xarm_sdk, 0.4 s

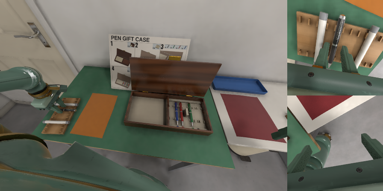R 429 -387 154, 0 0 -100, 0 -100 0, 110. L 255 527 38, -1 0 -100, -93 -37 1, 26. Base. Head 23 52. Camera 160 29 507, 57 24 -79, 39 -92 0
right.set_servo_cartesian([428.6, -386.8, 153.5, 179.9, 0.0, 0.0])
right.set_gripper_position(850)
left.set_servo_cartesian([255.5, 527.1, 38.4, 179.7, 0.2, -68.2])
left.set_gripper_position(202)
base.move(0.0, 0.0, 0.0)
head.move(22.9, 52.0)

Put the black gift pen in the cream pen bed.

right.set_servo_cartesian([428.6, -386.9, 153.5, 179.9, 0.0, 0.0])
left.set_servo_cartesian([255.9, 527.0, 26.9, 179.8, 0.2, -68.2])
